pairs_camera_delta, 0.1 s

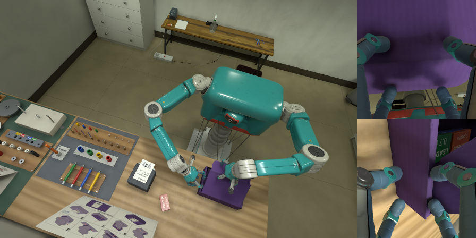R 113 341 984, 58 61 55, 29 48 -83, 47, tips 0 -30 123, 30 0 122, 0 30 123, -29 0 123. L 242 271 901, -12 35 93, -90 35 -25, 78, tips 0 46 123, 46 0 124, 0 -45 124, -46 0 123. Base. Camera 1077, 8 -52 -85

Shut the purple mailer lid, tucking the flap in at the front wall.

R: position x=+0 y=+4 z=+7 rotation rx=+0.5 ry=-0.5 rz=+0.3 grip=+1 index index_x=+0 index_y=+0 index_z=+0 middle middle_x=+0 middle_y=+0 middle_z=+1 ring ring_x=+0 ring_y=+0 ring_z=+0 | L: position x=+0 y=+1 z=+1 rotation rx=+0.1 ry=-0.1 rz=+0.0 grip=+1 thumb thumb_x=+0 thumb_y=+0 thumb_z=+0 index index_x=-1 index_y=+0 index_z=+0 middle middle_x=+0 middle_y=+0 middle_z=-1 ring ring_x=+0 ring_y=+0 ring_z=+0 | base forward=+0 left=+0 turn_left=+0.0
